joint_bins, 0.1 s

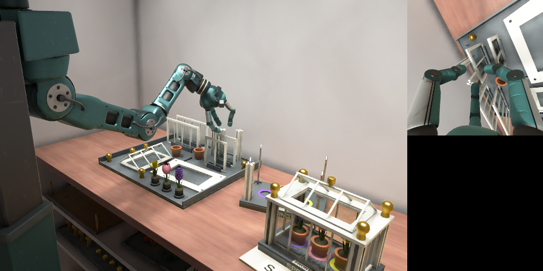R joints 15 58 67 -49 -85 -121, 667 -277 181, 25 -31 -92, -8 94 -33, 41, tips 0 -29 153, 25 14 153, -25 14 153. Torso joints 585. Base. Camera -523 -533 573, 91 25 -34, 27 -96 2

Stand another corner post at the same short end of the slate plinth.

128 135 114 140 140 124 71 128 128 128 128 128 128 128 128 128 128 128 128 128
